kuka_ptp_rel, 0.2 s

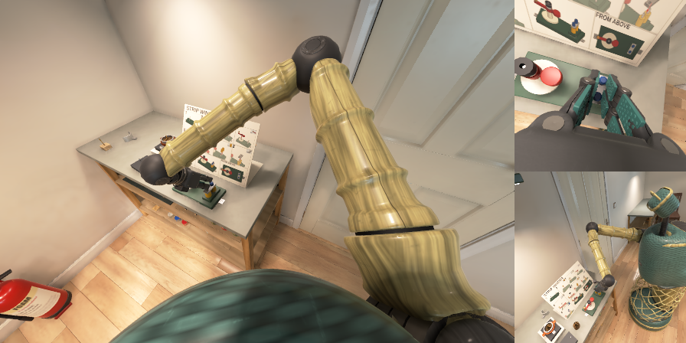R joints 113 6 66 114 81 90 144, 621 99 114, 45 -37 -81, -62 -78 1, 15. Torso joints 584. Base. Camera 130 -17 635, 69 -14 -71, -20 -98 0

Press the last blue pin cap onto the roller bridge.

PTP_REL {A1 -0.01, A2 0.17, A3 -0.09, A4 0.07, A5 -0.10, A6 -0.09, A7 -0.06}
GRIP(6.5)
